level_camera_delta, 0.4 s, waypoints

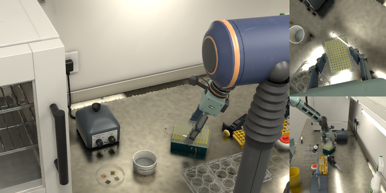R 205 1012 1213, -34 94 8, 20 -1 98, 86. Camera 1068, 3 59 81, 100 -5 0

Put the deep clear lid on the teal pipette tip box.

R498476500500500500512
